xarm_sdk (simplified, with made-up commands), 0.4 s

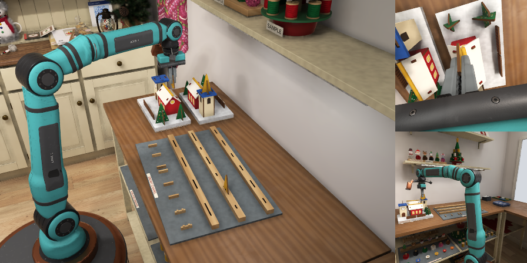R 689 59 203, 0 -1 -100, -95 30 0, 4. Base. Camera -140 -1181 893, 51 66 -54, 78 -62 -2
arm.set_servo_cartesian([689.2, 58.8, 203.3, 179.9, -0.3, -107.4])
arm.set_gripper_position(27)
base.move(0.0, 0.0, 0.0)

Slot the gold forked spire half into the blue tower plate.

arm.set_servo_cartesian([717.3, 163.5, 212.5, 179.9, 0.0, -106.3])
arm.set_gripper_position(0)
base.move(-0.2, -0.1, 0.0)
